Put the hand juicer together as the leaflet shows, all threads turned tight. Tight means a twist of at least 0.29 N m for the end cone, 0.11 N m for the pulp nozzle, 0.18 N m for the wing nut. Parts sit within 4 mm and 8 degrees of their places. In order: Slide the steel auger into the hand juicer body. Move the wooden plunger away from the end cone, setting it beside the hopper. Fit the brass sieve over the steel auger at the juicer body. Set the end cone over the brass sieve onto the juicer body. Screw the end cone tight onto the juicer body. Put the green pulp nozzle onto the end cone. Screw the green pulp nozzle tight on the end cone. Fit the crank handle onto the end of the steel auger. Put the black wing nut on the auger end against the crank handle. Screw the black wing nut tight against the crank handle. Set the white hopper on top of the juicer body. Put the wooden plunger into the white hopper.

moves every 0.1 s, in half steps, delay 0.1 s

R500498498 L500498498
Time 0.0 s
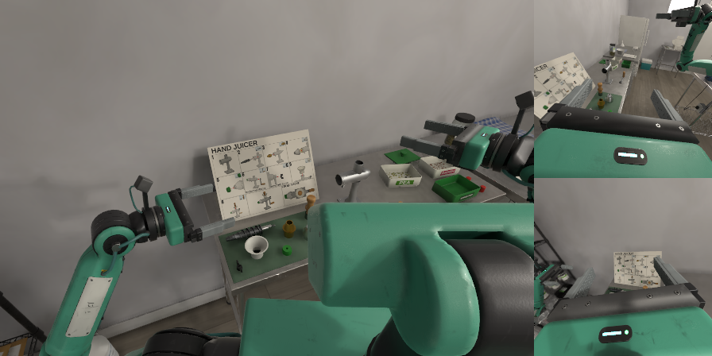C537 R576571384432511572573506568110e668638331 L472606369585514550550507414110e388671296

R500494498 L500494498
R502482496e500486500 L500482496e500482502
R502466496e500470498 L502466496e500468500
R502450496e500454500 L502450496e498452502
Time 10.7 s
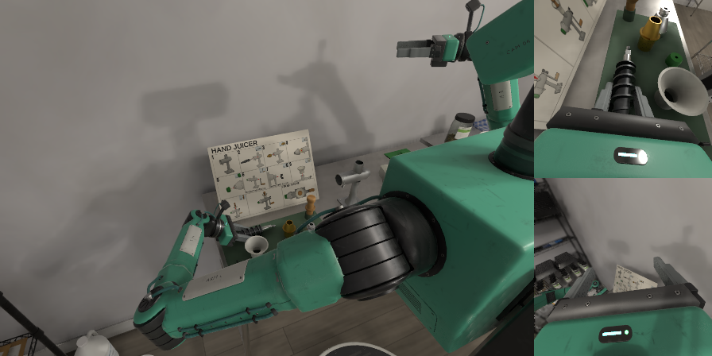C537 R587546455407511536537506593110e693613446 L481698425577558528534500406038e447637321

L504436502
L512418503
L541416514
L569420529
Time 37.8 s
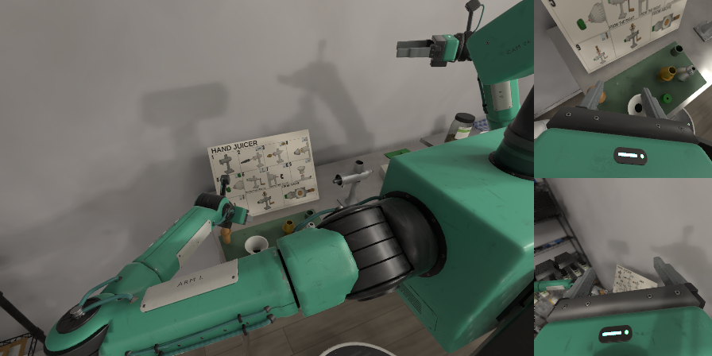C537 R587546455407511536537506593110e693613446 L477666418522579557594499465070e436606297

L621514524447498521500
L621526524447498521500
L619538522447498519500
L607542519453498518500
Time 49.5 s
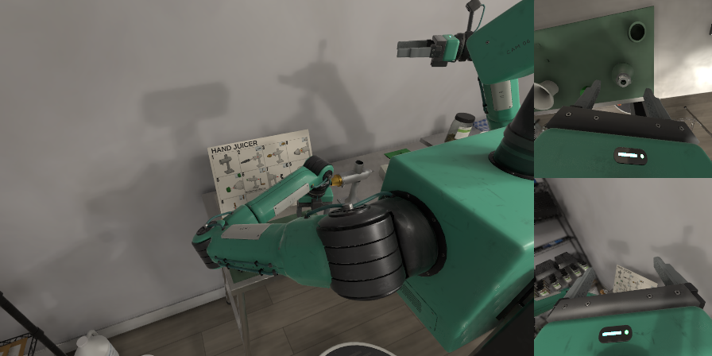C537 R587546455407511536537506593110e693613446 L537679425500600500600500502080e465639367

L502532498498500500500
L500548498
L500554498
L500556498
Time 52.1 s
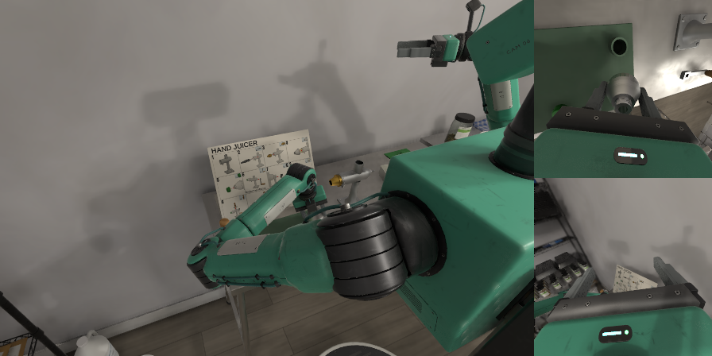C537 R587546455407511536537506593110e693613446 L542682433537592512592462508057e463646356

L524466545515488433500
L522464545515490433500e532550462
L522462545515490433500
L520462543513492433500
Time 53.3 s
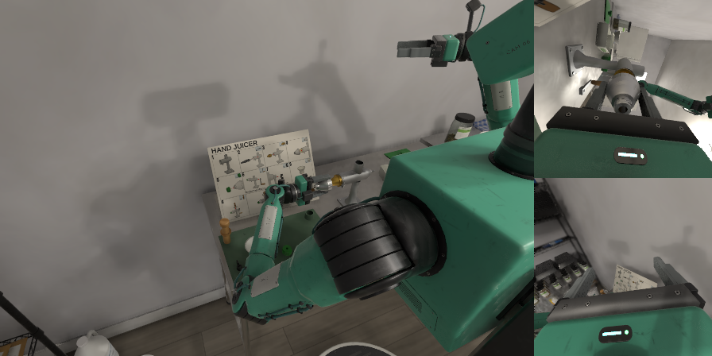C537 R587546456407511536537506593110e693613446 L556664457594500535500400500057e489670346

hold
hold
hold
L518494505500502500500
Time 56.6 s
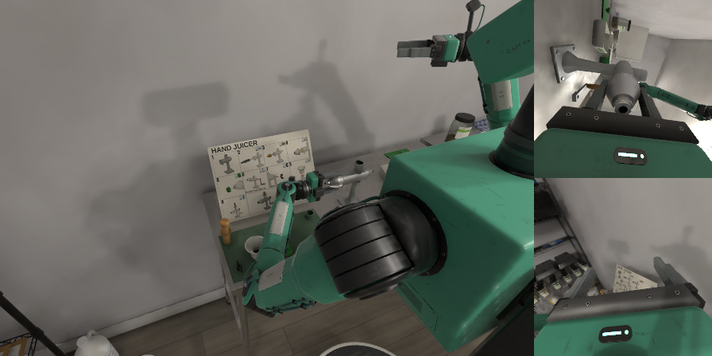C537 R587546455407511536537506593110e693613446 L566663461594500534500400500057e495670352

L506496500
L506496500
L506496500
hold
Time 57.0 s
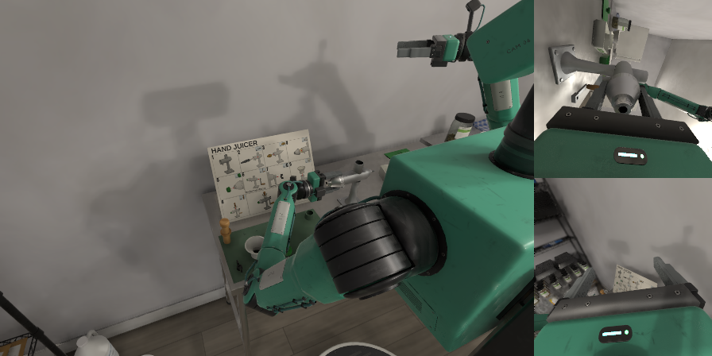C537 R587546455407511536537506593110e693613446 L567663462594501535500400501057e495670352

hold
L506496500
hold
L508496500
L506498500
L506496502
L506494502
L508494500
L508494498
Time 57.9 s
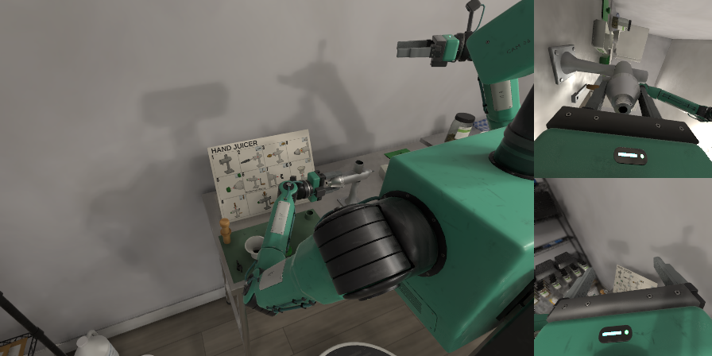C537 R587546455407511536537506593110e693613446 L567663462594501534500400501057e496670352

hold
L508496498
hold
L508498498
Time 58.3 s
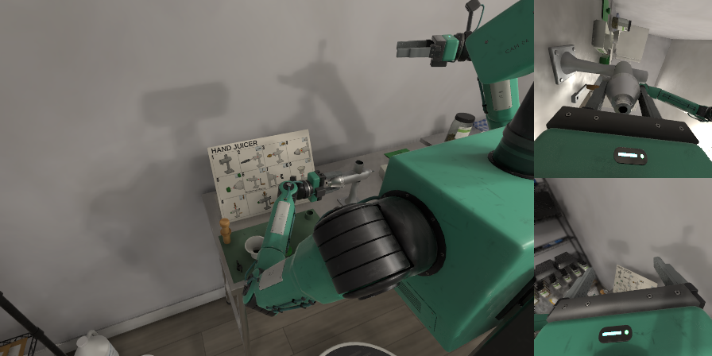C537 R587546455407511536537506593110e693613446 L567663462594501535500400501057e495670352

hold
L508500498
L508500500
L508500502
hold
L506500502
L506498504
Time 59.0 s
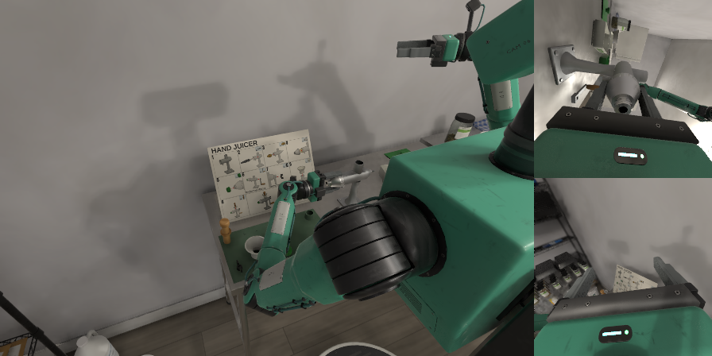C537 R587545455407511536537506593110e693613446 L567663462594500534500400500057e496670352

L504498504
L504496504
hold
L506494504
L506492504
L506490502
hold
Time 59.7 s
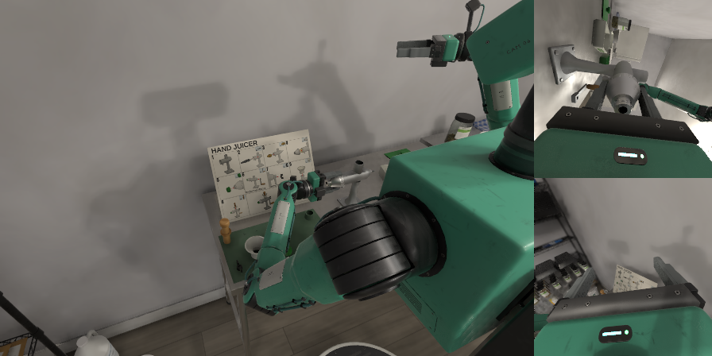C537 R587546455407511536537506593110e693613446 L567663462594501534500400501057e496670353

L506490500
L506490498
L508490496
hold
L510490494
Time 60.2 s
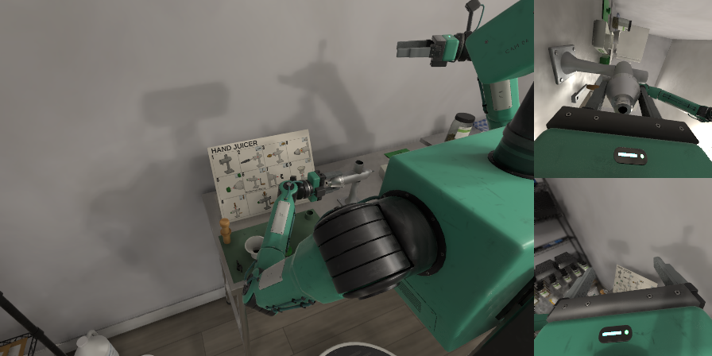C537 R587546456407511536537506593110e693612446 L567663462594501535501400501057e495670352

L510492494
L512494491
L510496492
L510498494
L510500496
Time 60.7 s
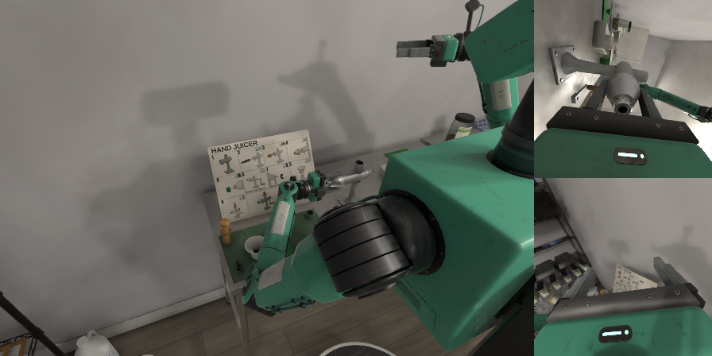C537 R587546456407511536537506593110e693612446 L567663462594501535501400501057e495670352

L510500500
L508500500
L506500502
hold
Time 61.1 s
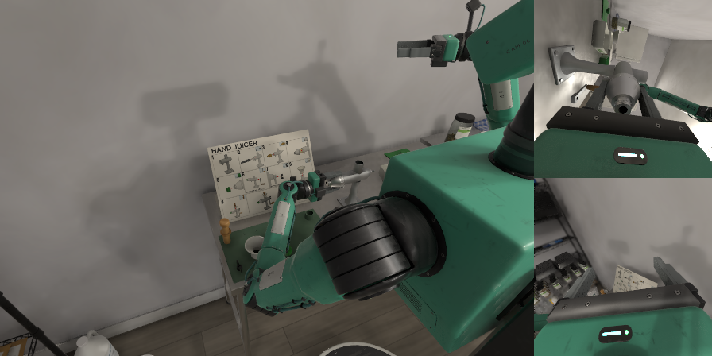C537 R587545455407511536537506593110e693612446 L567663462594500535500400500057e496670352

L506498504
L506500502
L506502502
L506502504498500500500
L504502506
L504504508
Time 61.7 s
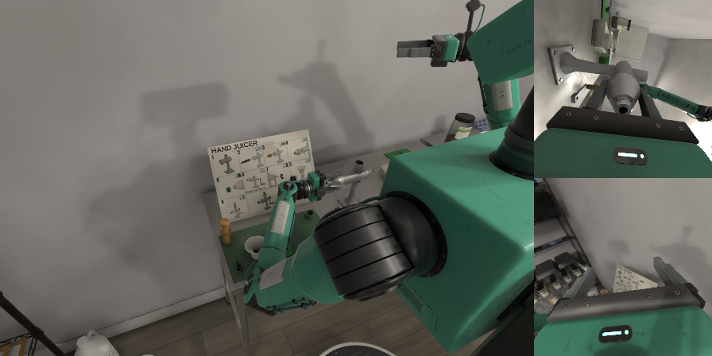C537 R587545455407511536537506593110e693613446 L567663462594500534500400501057e496670353

hold
L502504508
L504502504
L504500502500498502500
L506498500
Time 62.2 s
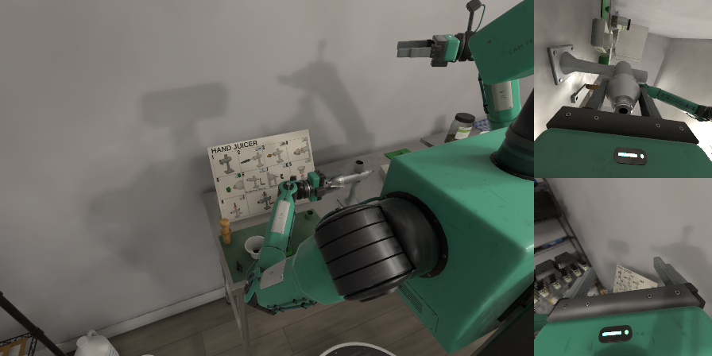C537 R587545455407511536537506593110e693613446 L567663462594500534500400500057e496670353

hold
hold
hold
L506498500502500500500
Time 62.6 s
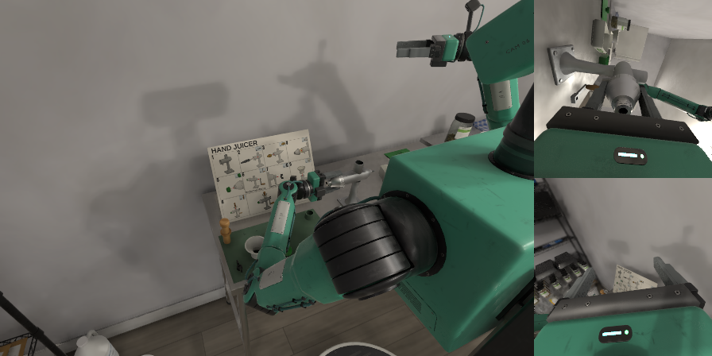C537 R587546455407511536537506593110e693613446 L567663462594500534500400500057e496670353

hold
L508498500502502498500
L506498502
L504498504
L504496506
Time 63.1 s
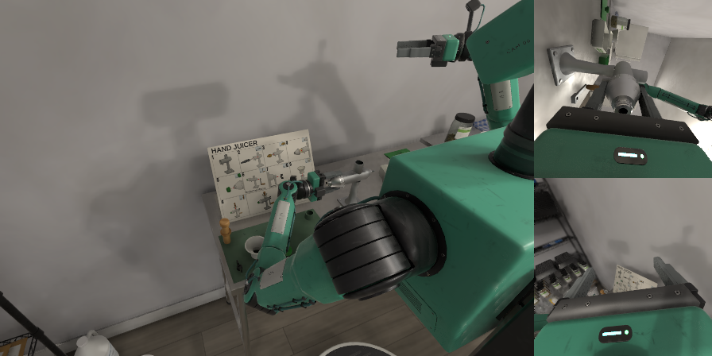C537 R587545455407511536537506593110e693613446 L567663462594500534500400500057e496670353

L504496508
L502496510
L503494512
L502494510
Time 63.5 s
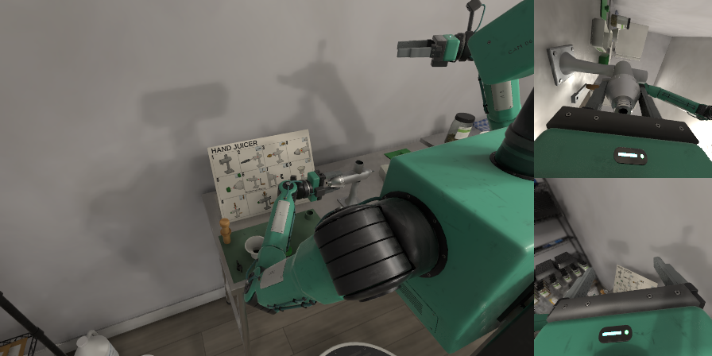C537 R587545455407511536537506593110e693613446 L567663462595500533500400499057e496669354

L504492506
L504494502
L506494498
L508496494
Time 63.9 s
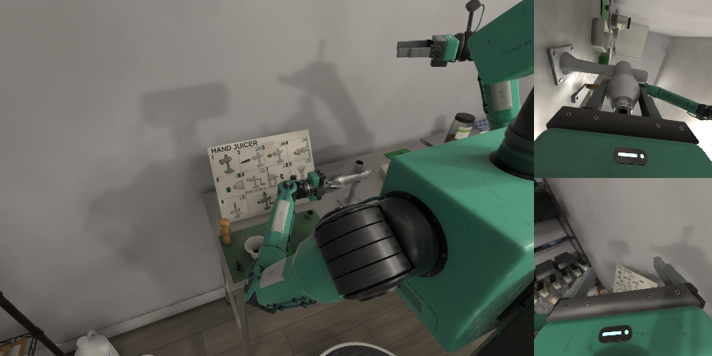C537 R587546455407511536537506593110e693613446 L567663462595500533500400500057e496669354

L510496492
hold
hold
L510496494
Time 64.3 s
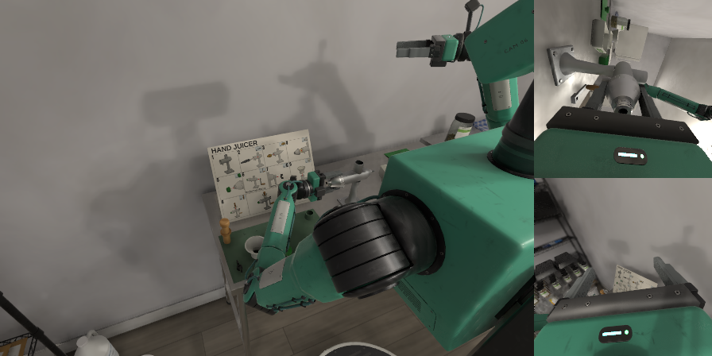C537 R587546456407511536537506593110e693612446 L567663462594500534500400500057e496670353

L510496496500502498500
hold
L512494493
L512492491
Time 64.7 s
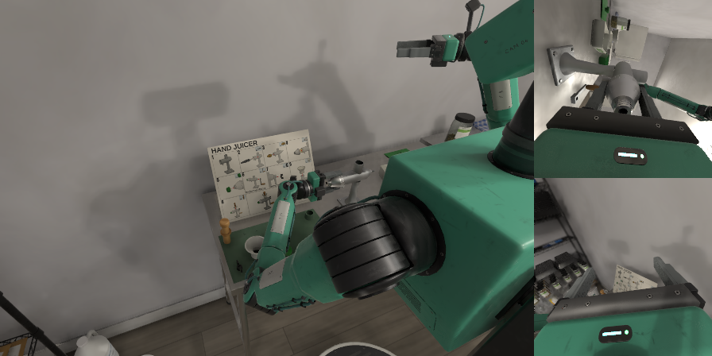C537 R587546455407511536537506593110e693612446 L567663462594500534500400500057e496670353

hold
L512490491
L502496496500500500500
hold
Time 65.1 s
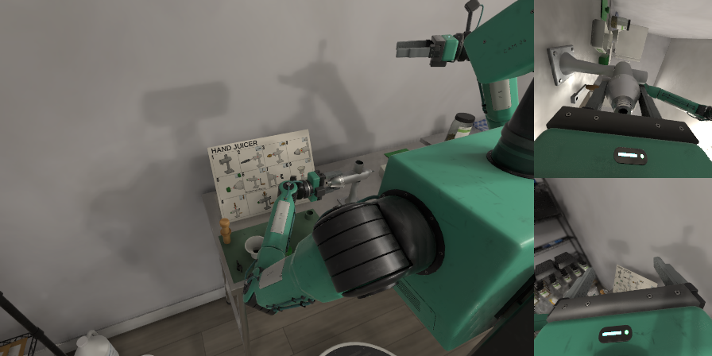C537 R587546456407511536537506593110e693612446 L567663462594500534500400500057e496670353

hold
hold
hold
L502496496541500514500
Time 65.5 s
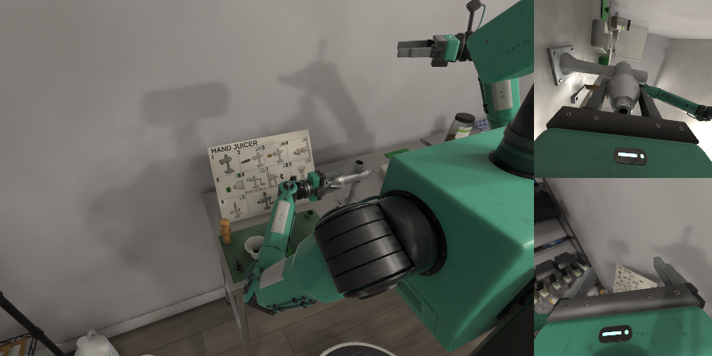C537 R587546455407511536537506593110e693612446 L567663462594500534500400500057e496670353

L502496496582500530500
L502496496600500537500
L502496496600500537500
L502496496602500537500
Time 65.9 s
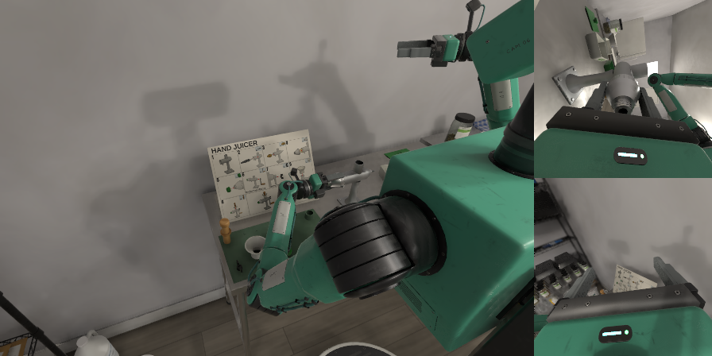C537 R587546455407511536537506593110e693612446 L567663462594500534516411457057e498671352

L502498496602500539500
L502498496602502539500e526508501
L500498496602502539500
L500498496602502537500
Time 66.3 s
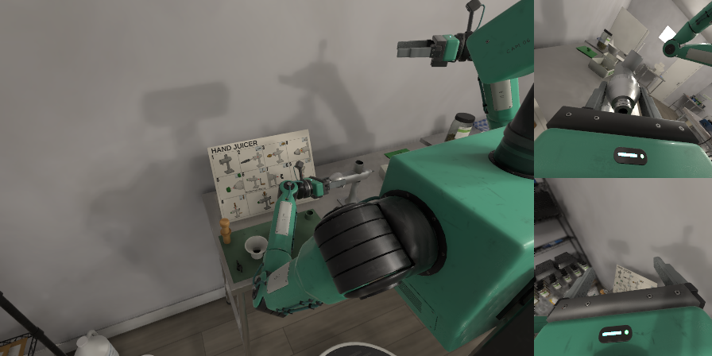C537 R587546455407511536537506593110e693612446 L568663462594501534533468411057e502673352

L500498496602502537500
L500498496600502537500
L498498496600502537500
L498498496600502537500
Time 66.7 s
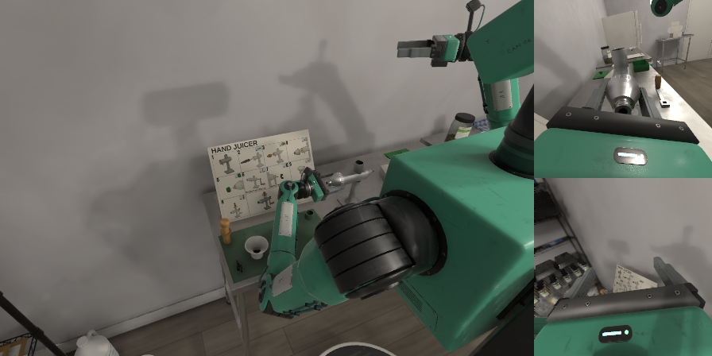C537 R587546455407511536537506593110e693613446 L568663462594501535531543415057e505674351

L496498494602502539500e518504501
L496498494600502539500
L494496494594502535500
L494498494561502523500
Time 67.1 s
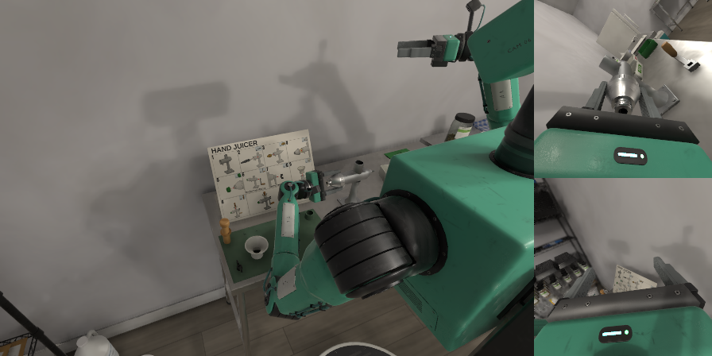C537 R587546456407511536537506593110e693612446 L568663462593501536512594467057e509675350

hold
hold
hold
L498498496500500500500
hold
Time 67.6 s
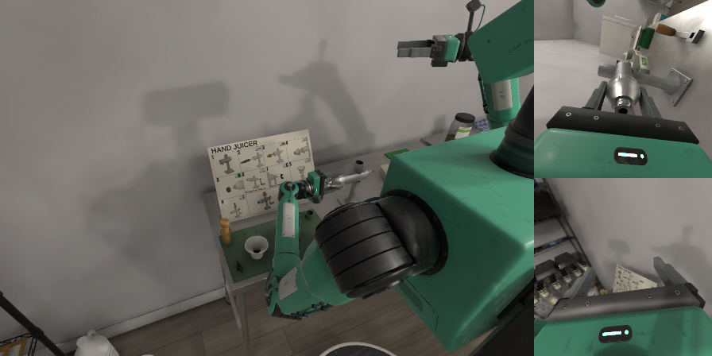C537 R587546455407511536537506593110e693612446 L568663462593500536502600493057e510675351

hold
hold
L500498496500500500500
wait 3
L496498496496500498510
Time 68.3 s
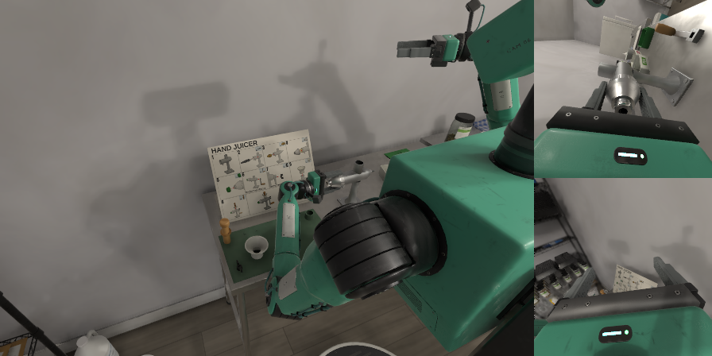C537 R587546455407511536537506593110e693612446 L568663462593500536502600494057e510675351

L494498494486500495500
L494498494453500482500
L498498496416500468500
L498498498396500461500
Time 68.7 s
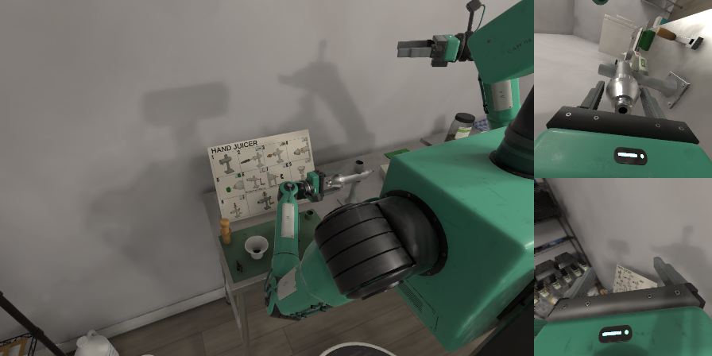C537 R587546455407511536537506593110e693612446 L567663462593501536507598480067e509675350

L500498498394500459500e486494507
L500498496394500459500
L502498496392500459500
L498498496394500459500
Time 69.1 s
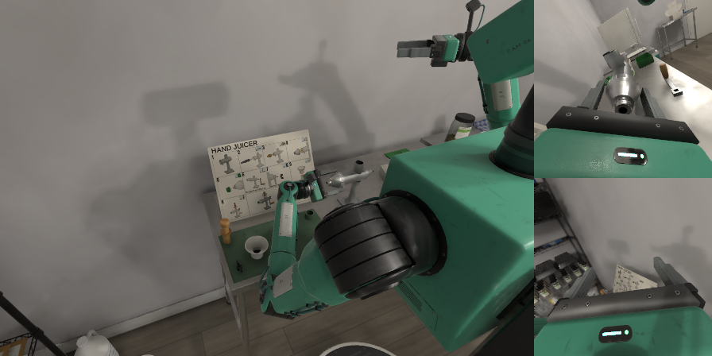C537 R587546455407511536537506593110e693613446 L567663462594501535529552420067e505674351

L498498498394500459500e488494505
L500498498392500459500
L500496498394500459500
L500498496392498459500
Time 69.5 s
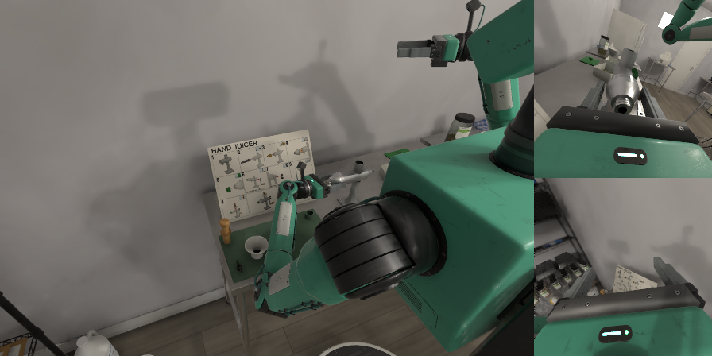C537 R587546455407511536537506593110e693613446 L567663462594501534533473409067e502672352

L498498496392498459500
L500496498392500459500e482492507
L498498498394500459500
L500498498394500459500
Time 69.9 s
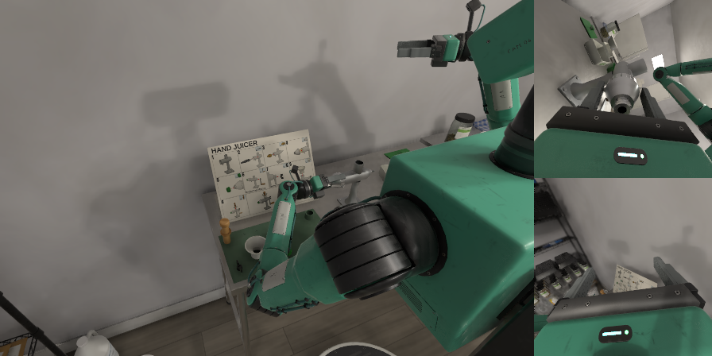C537 R587546455407511536537506593110e693613446 L567663462594500535516411457067e497671352

L500498498392498459500
L500498498392500459500
L500498496400500463500
L498498498437500477500
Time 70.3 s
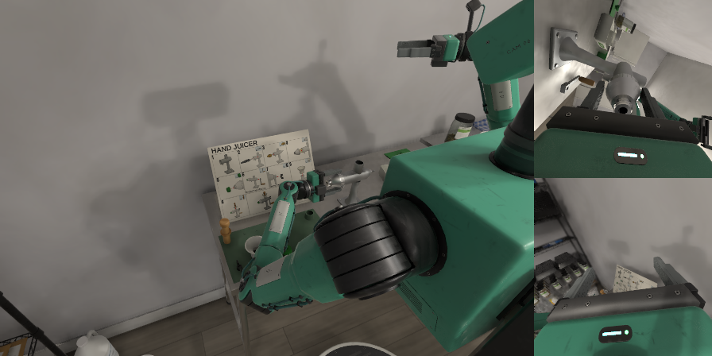C537 R587546455407511536537506593110e693613446 L568663462594500535488406532067e492668353

L498498498476500491500
hold
L500498496
L500498496500500500500
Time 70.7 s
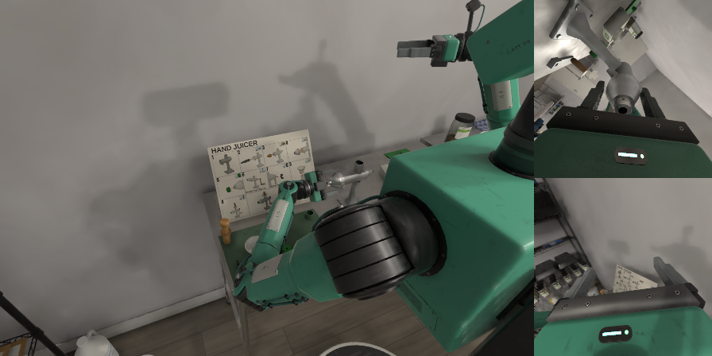C537 R587546455407511536537506593110e693613446 L568663462594500535479421557067e489667354

L500498498498500498500
L500498498496500498500
L500498498
L500498498e508502502
hold
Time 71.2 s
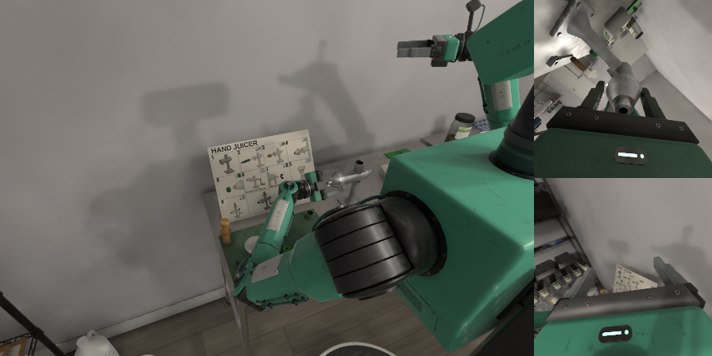C537 R587546455407511536537506593110e693613446 L568663462594500535478422559067e490667354

L500498498500500500477
hold
hold
hold
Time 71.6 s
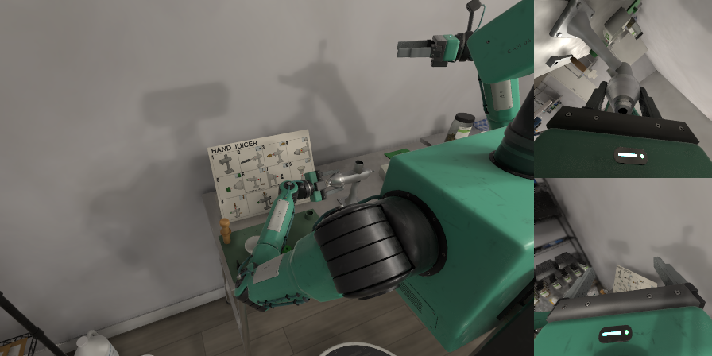C537 R587546455407511536537506593110e693613446 L568663462594500535478422559058e490667354

L500498496522500509500
L500498496565500523500
L500498496596500535500
L500498498608500541500
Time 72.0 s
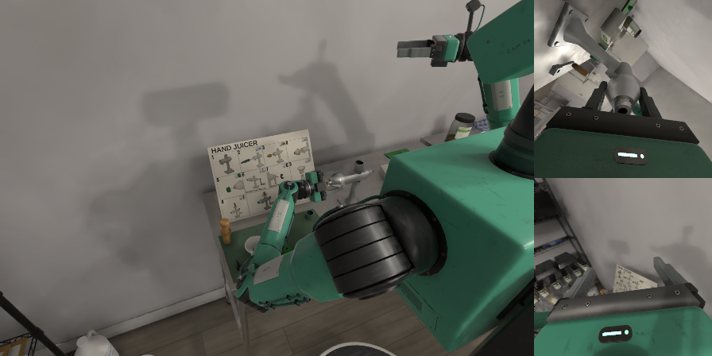C537 R587546456407511536537506593110e693613446 L568663462594500535488407534058e493668353

L500498498610500541500
L500498498610500541500
L500498498608500541500
L500498498610500541500e532512498
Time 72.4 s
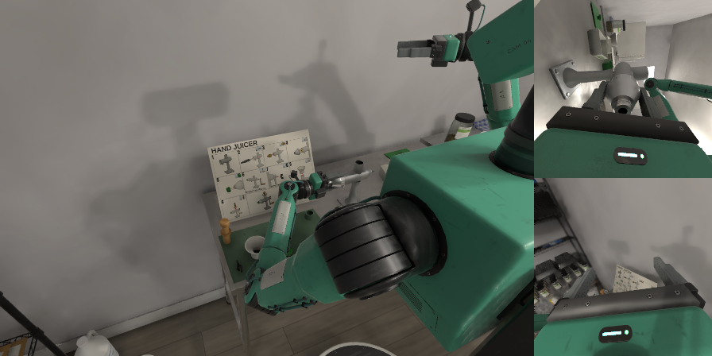C537 R587546455407511536537506593110e693613446 L568663462594500535513406467058e497670352

L500498498610500541500
L500498498610500541500
L500498496610500541500
L500498496608500541500
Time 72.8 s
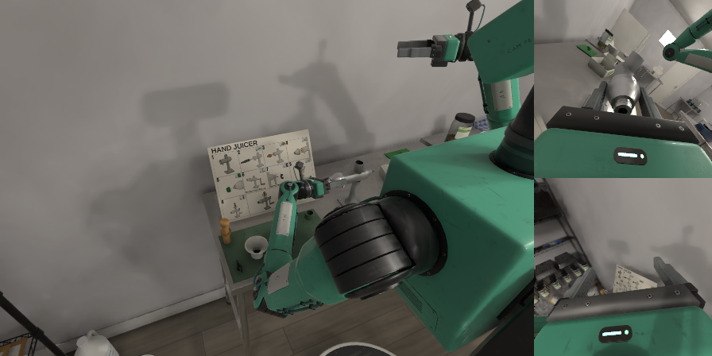C537 R587546455407511536537506593110e693613446 L568663462594500535533463413058e502673352

L500498496608500541500e524506503
L500498496610500541500
L500498496608500541500
L500498496608500541500
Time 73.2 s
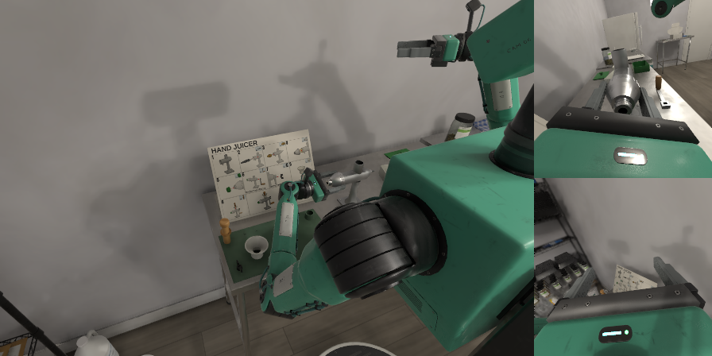C537 R587546455407511536537506593110e693612446 L568663463593500535532544416058e506674351

L500498496608500543500
L500498496610500543500e520504503
L500498496586502534500
L500498496545502518500
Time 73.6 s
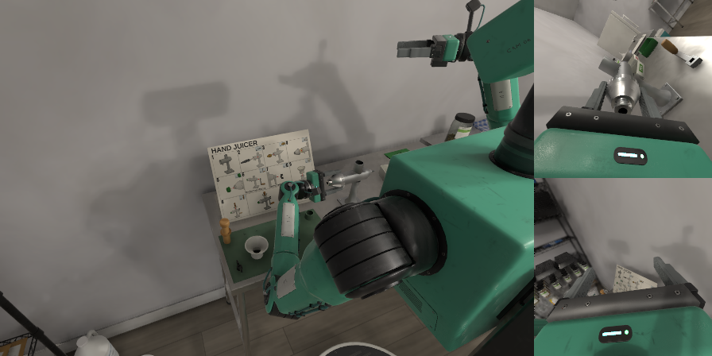C537 R587546455407511536537506593110e693612446 L568663463593500536507598482058e510675351

hold
L500498496502500502500
hold
hold
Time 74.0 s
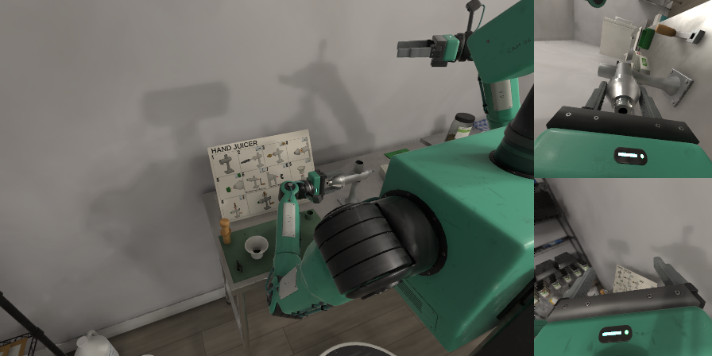C537 R587546455407511536537506593110e693612446 L568663463594500535503600494058e511675351

L500498496496500498510
L500498496488500495500
L500498496453500482500
L498498498416500468500
